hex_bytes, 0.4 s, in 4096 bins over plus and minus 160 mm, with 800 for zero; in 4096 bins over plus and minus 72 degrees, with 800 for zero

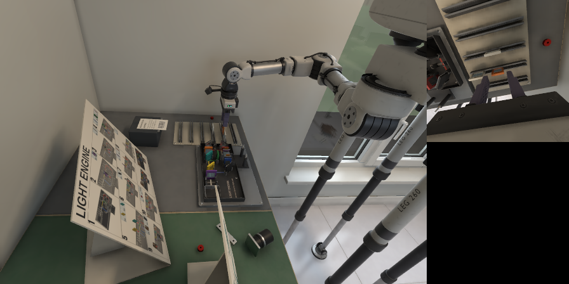R 101 515 845, 0 100 0, -9 0 100, 39. Base. Camera 1389, 6 60 80, 100 -10 0

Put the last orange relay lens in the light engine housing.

8027FB85B8017FE7F9A58800800800
